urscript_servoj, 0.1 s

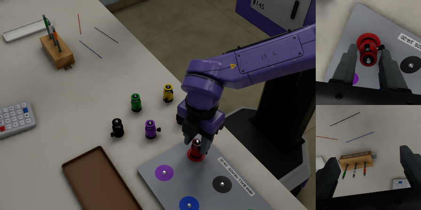R joints 130 39 72 67 60 141 152, 552 -294 289, 0 0 -100, 0 100 0, 94. L joints 131 26 36 86 -25 -78 73, 563 200 63, 0 0 -100, -30 95 0, 36. Torso joints 662. Camera 889 560 741, -35 -57 -75, -84 54 -2
servoj([2.2625, 0.6893, 1.2587, 1.1613, 1.0447, 2.4620, 2.6484]) # right
rq_move(0) # right
servoj([2.2903, 0.4482, 0.6334, 1.5083, -0.4393, -1.3670, 1.2736]) # left
rq_move(158) # left
set_torso([0.662])

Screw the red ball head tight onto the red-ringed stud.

servoj([2.2905, 0.4493, 0.6338, 1.5094, -0.4418, -1.3673, 1.2715]) # left
rq_move(201) # left
